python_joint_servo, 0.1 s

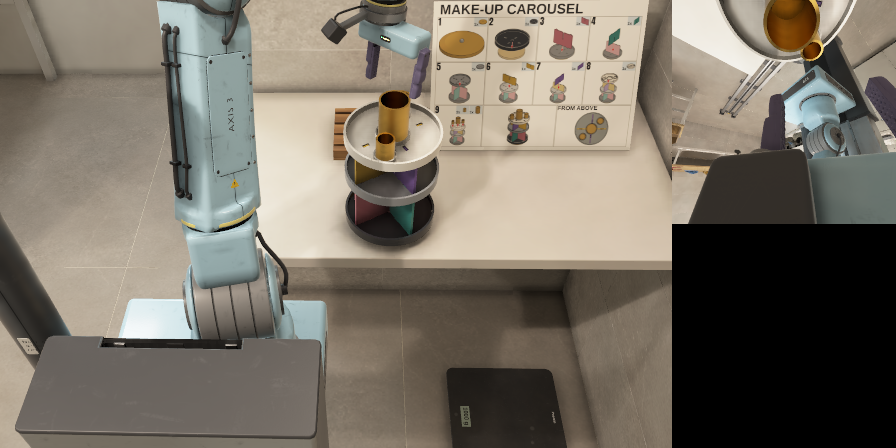R joints -12 20 -51 101 -12 93 -34, 429 -183 355, -15 11 -98, -61 -79 0, 72. Torso joints 534. Camera -460 -169 996, 66 4 -75, 3 -100 -3
arm.servo_j([-0.211, 0.355, -0.895, 1.764, -0.210, 1.620, -0.590])
arm.gripper.move(0.072)
torso.move(0.534)

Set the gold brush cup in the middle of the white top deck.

arm.servo_j([-0.358, 0.192, -0.955, 1.909, -0.229, 1.400, -0.401])
